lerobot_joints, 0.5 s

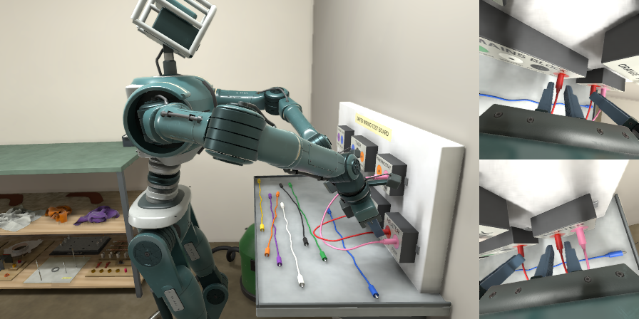R joints 98 56 -119 99 -106 36 -122, 562 -260 110, 51 23 -83, -1 -96 -27, 22. L joints 90 -4 -112 71 -119 45 -79, 560 -150 109, 52 -34 -78, 0 -92 40, 21. Torso joints 470. Base. Camera 263 -964 507, -4 96 -29, 100 3 -4
{"right_j1.pos": 97.9, "right_j2.pos": 56.2, "right_j3.pos": -119.3, "right_j4.pos": 99.4, "right_j5.pos": -106.5, "right_j6.pos": 35.6, "right_j7.pos": -121.8, "right_grip.pos": 20, "left_j1.pos": 89.6, "left_j2.pos": -4.4, "left_j3.pos": -111.6, "left_j4.pos": 71.3, "left_j5.pos": -118.7, "left_j6.pos": 44.6, "left_j7.pos": -78.8, "left_grip.pos": 19, "t1.pos": 469.7, "forward.pos": 0.0, "left.pos": 0.0, "turn_left.pos": 0.0}

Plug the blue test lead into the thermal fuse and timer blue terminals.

{"right_j1.pos": 104.8, "right_j2.pos": 66.4, "right_j3.pos": -119.9, "right_j4.pos": 122.9, "right_j5.pos": -121.7, "right_j6.pos": 53.7, "right_j7.pos": -93.9, "right_grip.pos": 20, "left_j1.pos": 95.0, "left_j2.pos": 2.2, "left_j3.pos": -111.0, "left_j4.pos": 93.1, "left_j5.pos": -124.7, "left_j6.pos": 61.0, "left_j7.pos": -55.1, "left_grip.pos": 19, "t1.pos": 471.0, "forward.pos": -0.1, "left.pos": 0.0, "turn_left.pos": 0.0}
